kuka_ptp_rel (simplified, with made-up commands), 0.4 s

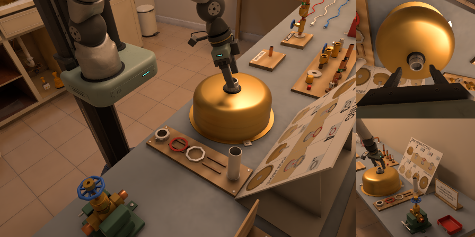R joints -6 23 20 125 -28 18 28, 476 189 159, 29 12 -95, -37 93 0, 74. Torso joints 540. Camera 790 -402 584, -52 53 -67, 77 63 -10

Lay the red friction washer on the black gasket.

PTP_REL {A1 11.00, A2 -6.31, A3 1.92, A4 6.19, A5 6.31, A6 -0.10, A7 -5.97}
